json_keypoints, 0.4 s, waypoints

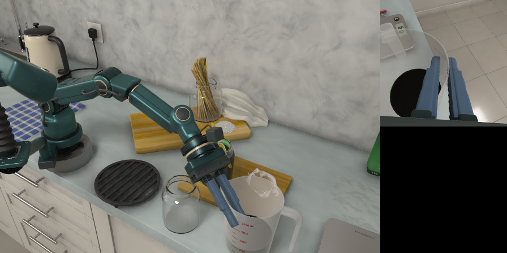R 376 -452 146, 32 -77 -55, -94 -34 -6, 10. Camera 189 -869 657, 18 81 -55, 98 -21 1
{"arm": {"points": [337.6, -359.2, 211.7, 390.0, -446.9, 147.0, 361.7, -457.3, 145.2]}}

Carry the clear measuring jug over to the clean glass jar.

{"arm": {"points": [338.1, -358.3, 225.1, 386.3, -447.9, 160.7, 367.6, -454.8, 159.3]}}
